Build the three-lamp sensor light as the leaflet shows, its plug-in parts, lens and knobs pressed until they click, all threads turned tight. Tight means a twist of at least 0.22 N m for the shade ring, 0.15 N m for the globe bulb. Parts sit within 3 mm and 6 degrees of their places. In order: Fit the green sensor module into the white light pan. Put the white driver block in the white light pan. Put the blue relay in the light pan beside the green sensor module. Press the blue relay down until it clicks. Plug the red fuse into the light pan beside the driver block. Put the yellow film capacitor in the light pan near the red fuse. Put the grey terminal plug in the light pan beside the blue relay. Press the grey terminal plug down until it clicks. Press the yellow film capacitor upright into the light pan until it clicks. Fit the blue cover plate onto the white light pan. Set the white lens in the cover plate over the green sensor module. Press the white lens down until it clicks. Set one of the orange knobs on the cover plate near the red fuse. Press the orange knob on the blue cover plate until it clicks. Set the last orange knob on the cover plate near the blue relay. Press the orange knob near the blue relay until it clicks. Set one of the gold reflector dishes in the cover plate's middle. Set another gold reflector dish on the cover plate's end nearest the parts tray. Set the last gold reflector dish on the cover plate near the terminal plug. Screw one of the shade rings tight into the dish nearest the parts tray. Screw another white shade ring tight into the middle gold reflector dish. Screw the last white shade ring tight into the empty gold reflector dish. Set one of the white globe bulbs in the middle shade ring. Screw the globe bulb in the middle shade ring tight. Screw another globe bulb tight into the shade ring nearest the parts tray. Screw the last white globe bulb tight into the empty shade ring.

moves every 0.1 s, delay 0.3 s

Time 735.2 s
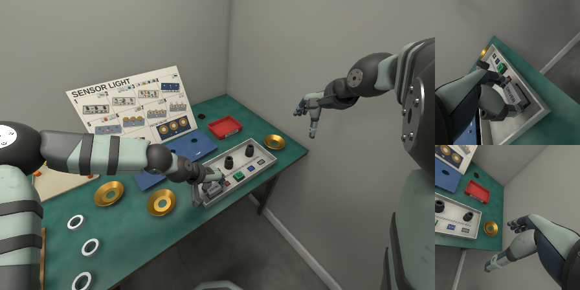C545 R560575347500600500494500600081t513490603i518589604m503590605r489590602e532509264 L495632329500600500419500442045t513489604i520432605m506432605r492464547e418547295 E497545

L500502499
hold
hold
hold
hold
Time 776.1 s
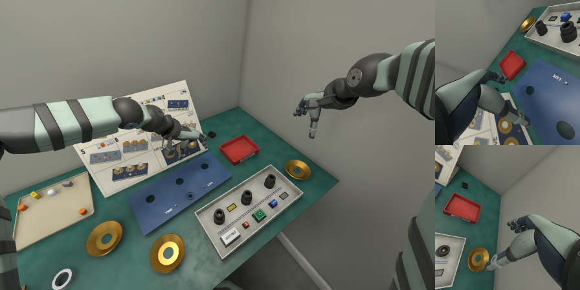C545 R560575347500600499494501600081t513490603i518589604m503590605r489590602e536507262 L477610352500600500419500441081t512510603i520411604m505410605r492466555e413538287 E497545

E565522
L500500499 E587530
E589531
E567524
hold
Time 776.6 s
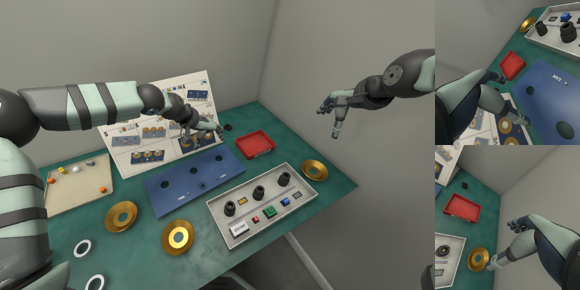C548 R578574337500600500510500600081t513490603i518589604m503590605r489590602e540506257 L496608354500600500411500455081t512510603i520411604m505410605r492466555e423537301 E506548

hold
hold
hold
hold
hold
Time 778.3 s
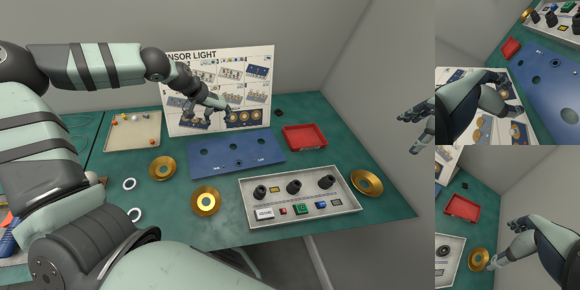C554 R604572312499600500537500593081t513490603i518589604m503590605r489590602e546504245 L495606352500600500404500471044t512489605i520433606m505433605r492466555e416537312 E522554

L448497502500495501500t500497500m500503500
L450498505500495501500t501493499i500506499m500505499e474525483
L450498508500495501500t500499500i500501500m500501500e479531488
L450498513500495501500t500499500e486528493
L451498517500495501500t500502500e492519496
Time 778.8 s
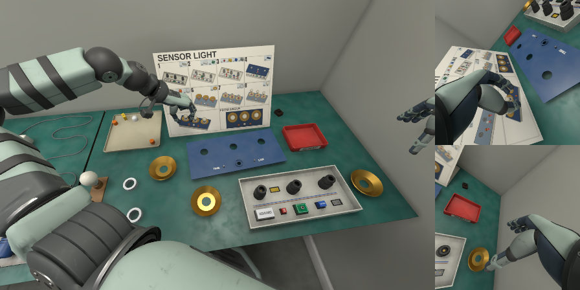C554 R604572312500600500537500593081t513490603i518589604m503590605r489590602e546504246 L470605354500600500407501464025t512480605i520442606m505442605r492466555e397546300 E522554

L452500520500496501500e497509499
L453503521500496501500
L455508521500495501500
L455513521500495501500
L457517520500495500500
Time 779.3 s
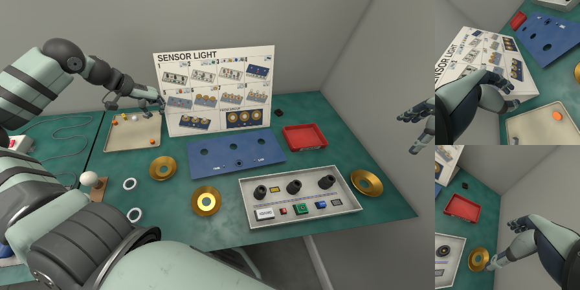C554 R604572312500600500537500593081t513490603i518589604m503590605r489590602e546504246 L444604362500600500410500456022t513478604i520443606m505443605r492466555e389559296 E522554

L457520520501495501500
L457521520501495501500
L458521520500496501500
L459520519500496501500
L462519517501496501500
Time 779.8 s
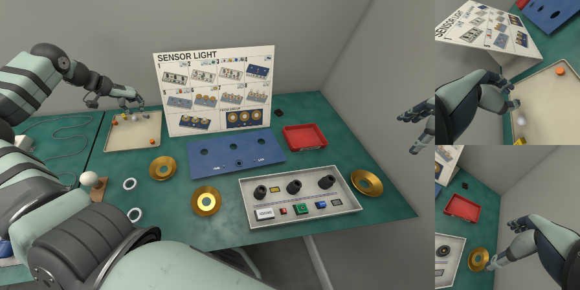C554 R604572312500600500537500593081t513490603i518589604m503590605r489590602e546504246 L418613374500600500415500448022t513478604i520443606m505443605r492466555e391559298 E522554

L470518513501496500500
L479516509501496500500
L489509504
hold
hold
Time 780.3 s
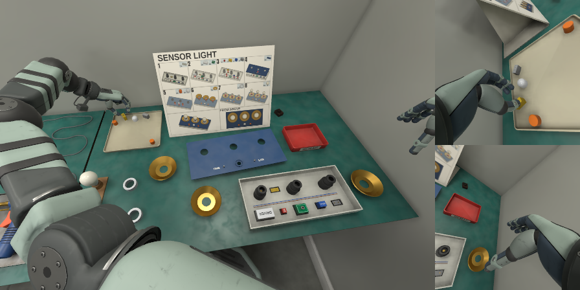C554 R604572312500600500537500593081t513490603i518589604m503590605r489590602e546504245 L399624383500600500419500442022t513478604i520443606m505443605r492466555e398560307 E522554

hold
hold
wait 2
L501498498
hold
hold
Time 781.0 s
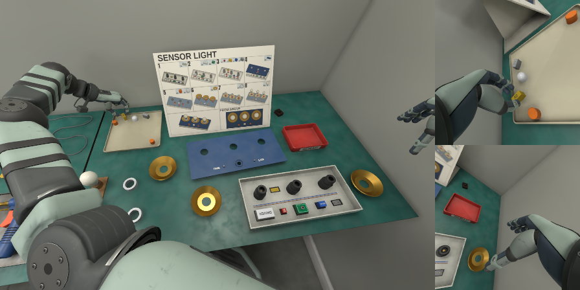C554 R604572312500600500537500593081t513490603i518589604m503590605r489590602e546504245 L397626384500600500420500441022t513478604i520443606m505443605r492466555e399561309 E522554

hold
L501507500500499500500
L501513501
L500511500499499500500
hold
hold
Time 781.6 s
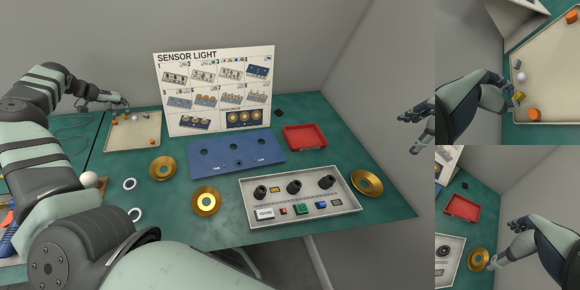C554 R604572312500600500537500593081t513490603i518589604m503590605r489590602e546504246 L397627385500600500420500440022t513478604i520443606m505443605r492466555e399562309 E522554

hold
hold
Lt500499500i500503500m500502500
Lt500495500i500506500m500505500
Li500506499
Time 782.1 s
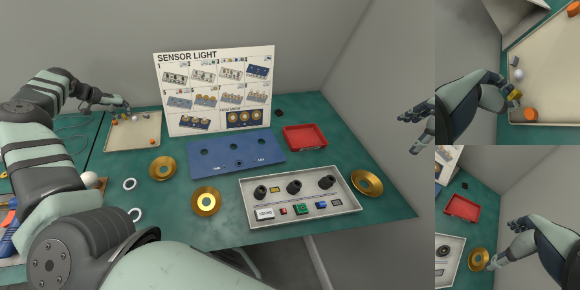C554 R604572312500600500537500593081t513490603i518589604m503590605r489590602e546504245 L397630385500600499420500440022t513478604i520443606m505443605r492466555e400563310 E522554

Li500507499m500505500
Lt500496500i500506500m500505500
Lm500505500
Lt500501500i500499500m500505500
L501499498t500495499i499503499m500502499
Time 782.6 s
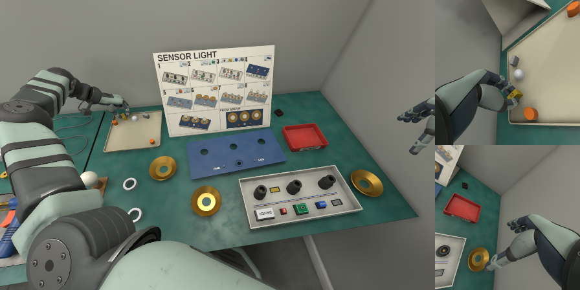C554 R604572312500600500537500593081t513490603i518589604m503590605r489590602e546504245 L397630385500600499420500440011t513474604i520451605m505449605r492466555e400563309 E522554

Lt501485495i498507497m500505497r500500498
Lt502475490i498512495m499509494
L501496498t503475489i498512495m499510494r500500497
L504485497501503500500i498513495m499511495
L510475494501508500500m500511495r500500498
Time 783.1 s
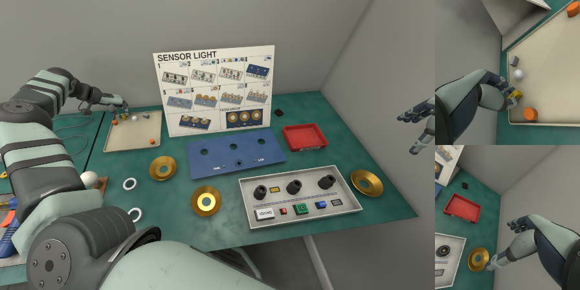C554 R604572312500600500537500593081t513490603i518589604m503590605r489590602e546504245 L397630385500600499420500440008t513472604i520453605m505452605r492466554e400563309 E522554

L525473486500513500500r500500498
L538479478500516500500r500500498
L544482474500517500500
L546484473500518500500r500500498
L546486473499518500500
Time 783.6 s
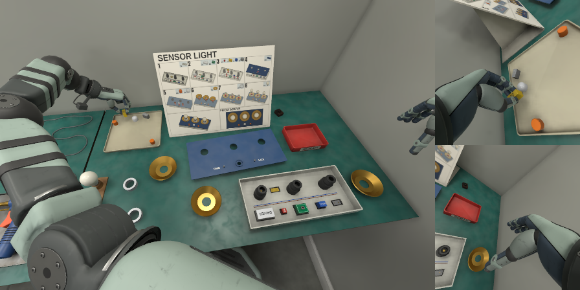C554 R604572312500600500537500593081t513490603i518589604m503590605r489590602e546504245 L404621381500600500413500451006t513471604i522453605m506451605r492466551e399558308 E522554

L547487474499518500500
L547489474500518500500m498512494r500499499e500496498
L548491473500518500500e500499500
L547494472500517499500
L547496473500517499500t504477490i495513494r500499499
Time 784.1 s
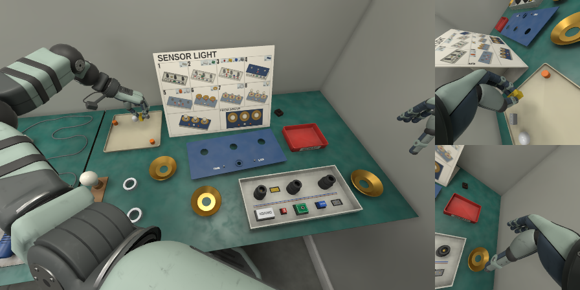C554 R604572312500600500537500593081t513490603i518589604m503590605r489590602e546504246 L426615369500600500402500478006t513471604i522453605m506451605r492466549e396552302 E522554

L548499473500518499500
L548501473499518500500
L547502473499518500500
L547502473500518499500
L548502472500518499500i500515493m501509495
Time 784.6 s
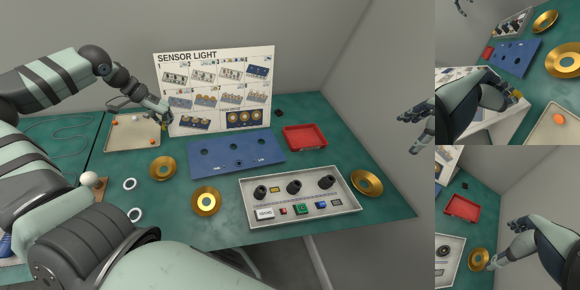C554 R604572312500600500537500593081t513490603i518589604m503590605r489590602e546504246 L451612356500600501401500511006t513471604i518452606m504452605r492465547e397551303 E522554

L548502473500517500500
L548503473500517500500t501476490
L548503473500518499500e531495519
L547502473500518499500i495512495
L547502473500517499500
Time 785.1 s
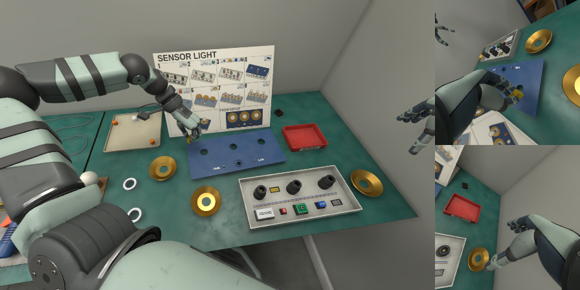C554 R604572312500600500537500593081t513490603i518589604m503590605r489590602e546504246 L475614342499600500409499542006t514472604i521453605m505453605r492464547e407545310 E522554

L547502473500517500500
L547503473500517500500
L548503472500518499500
L547503473500518499500t504476489e551501511
L547502473500517499500e553502507
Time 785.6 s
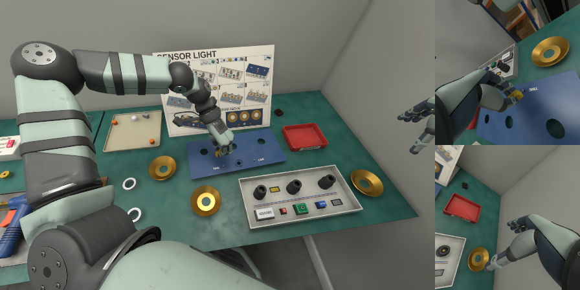C554 R604572312500600500537500593081t513490603i518589604m503590605r489590602e546504245 L503616327499600500430500571006t512472604i520454605m505452605r492464547e426541319 E522554

L546502473500517500500e555502502
L546503473501517500500
L546504473501518499500
L541509476500518499500
L534516480500517500500
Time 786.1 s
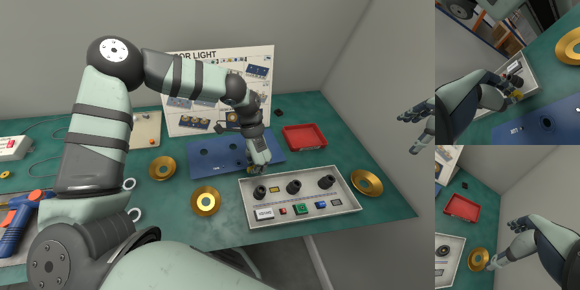C554 R604572312500600500537500593081t513490603i518589604m503590605r489590602e545504245 L525617314499600500454500589006t512472604i520454605m505452605r492464547e454541324 E522554

L520521488500513500500
L507522495500508499500
L500514499
hold
Lt505476490i496514494
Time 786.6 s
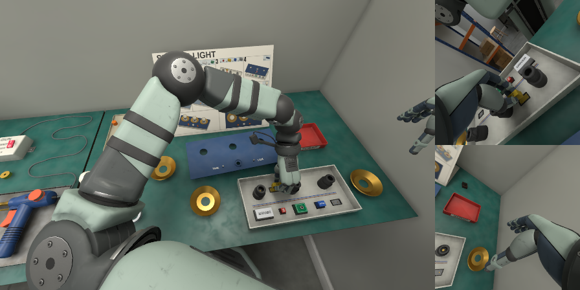C554 R604572312499600500537500593081t513490603i518589604m503590605r489590602e545504246 L544625304499600500484500599006t512472604i520454605m505452605r492464547e480544319 E522554

hold
hold
hold
L498500500
L497500501t501477490m500508496
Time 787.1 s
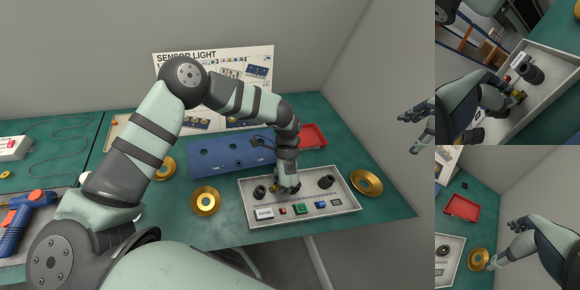C554 R604572312499600500537500593081t513490603i518589604m503590605r489590602e545504245 L545628303500600500485500599006t514471604i517452606m505453605r492464547e482546318 E522554

hold
hold
Lt499477490m499507496
hold
L500499499500501502500
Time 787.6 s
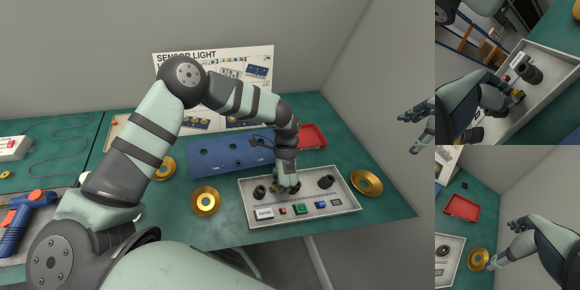C554 R604572312499600500537500593081t513490603i518589604m503590605r489590602e545504245 L544628304500600500485500599006t515471604i516452606m506454604r492464547e482546319 E522554

L500498500499501507500
L500498500499500508500
L500501499500500505500
L499503499t499477490i500516493
L498503500
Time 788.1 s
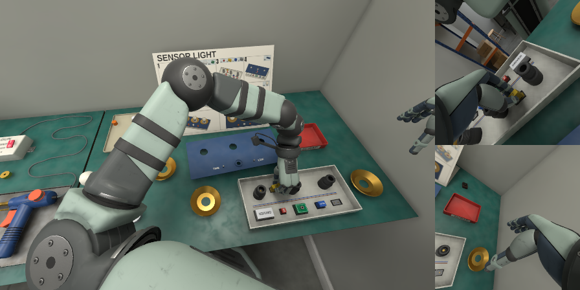C554 R604572312499600500537500593081t513490603i518589604m503590605r489590602e545504245 L544628304494600499486500599006t514471604i516452606m505453604r492464547e485546317 E522554

L499502500
L499501499
hold
hold
hold
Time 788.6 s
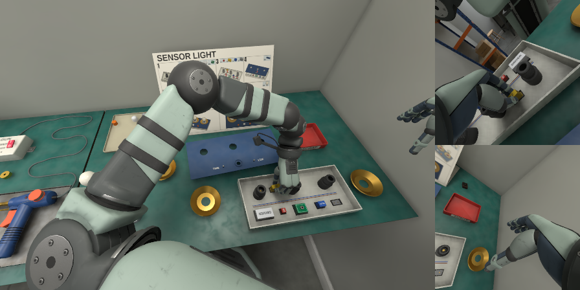C554 R604572312499600500537500593081t513490603i518589604m503590605r489590602e545504245 L544629304491600499486500599006t512471604i515452606m505453604r492464547e487547316 E522554

L499500499
L499501500
Lt500478490i501517492
L499500499
Li500515494m499510496
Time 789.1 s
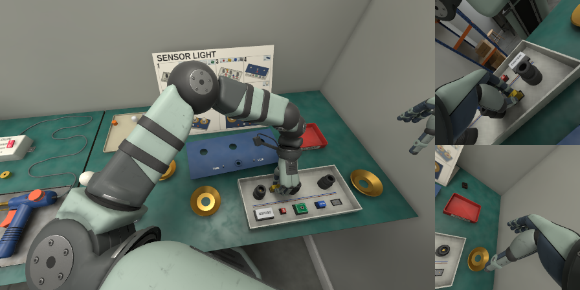C554 R604572312499600500537500593081t513490603i518589604m503590605r489590602e545504245 L544629304491600499486500599006t512471604i515452606m505452605r492464547e487547316 E522554

Li497508496m499511495
Lt506472488i496507497m499513494
L500502499t507468484i496511495m499516492
L500505499i496514493m499516491
L499507499t507468483i496517492m498518490
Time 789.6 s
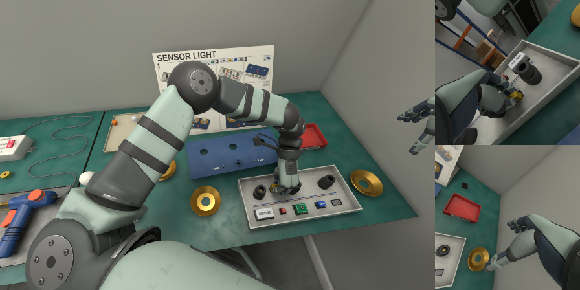C554 R604572312499600500537500593081t513490603i518589604m503590605r489590602e545504245 L544629304491600499486499599006t508472603i521455605m505451605r492464547e487547316 E522554

L499510499m496519490
L499511500
Lt508468483i497518491m499518490
L499505500
L499500500
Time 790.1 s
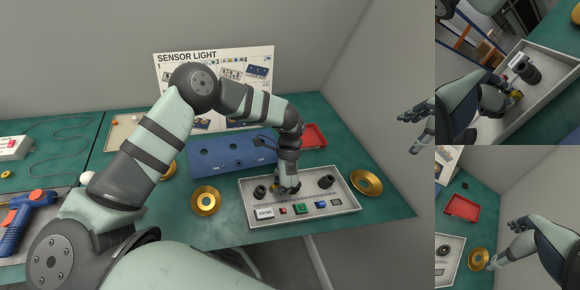C554 R604572312500600500537500593081t513490603i518589604m503590605r489590602e546504246 L545630304492600499486499599005t509470603i519454605m506451606r492464547e488548317 E522554

L500499500
hold
hold
L499500499
Lt506474489i498514494m500514493
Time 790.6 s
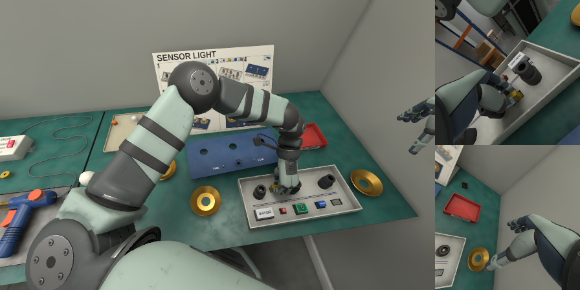C554 R604572312499600500537500593081t513490603i518589604m503590605r489590602e546504246 L544629304491600499486500599005t509470603i519453605m504451606r492464547e487547316 E522554

Lt502491497i499505498m500505498
Lt500501500i499500500m501500500
Li499499500m501499500
Li500499500m500499500
Lt500500499i500499500m499499500
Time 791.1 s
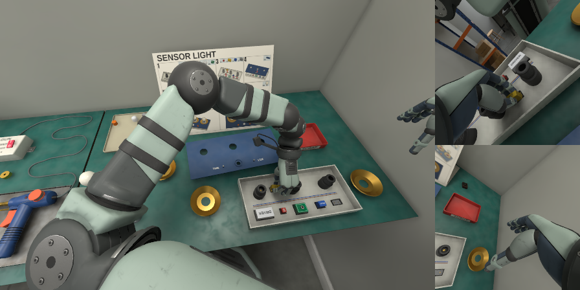C554 R604572312499600500537500593081t513490603i518589604m503590605r489590602e545504245 L544629304491600499486500599007t509471604i520453605m504450606r492464547e487547316 E522554

Lt500502500i500497500m499497500
Lt502505500i500492499m500494499r500501502
L499500499t503505501i500494500m501495500r500501504
Lt503502501m501498500r500501505
Lm501501500r500501505
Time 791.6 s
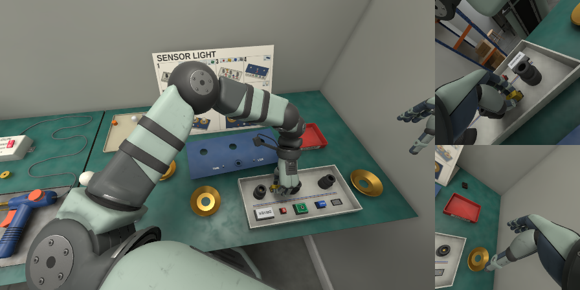C554 R604572312499600500537500593081t513490603i518589604m503590605r489590602e545504245 L544630304491600499486500599012t509474603i519450606m504447606r492464547e487547316 E522554

Lr500501504
L499498500
Lt501500500r500500502
L499496499
L499489499
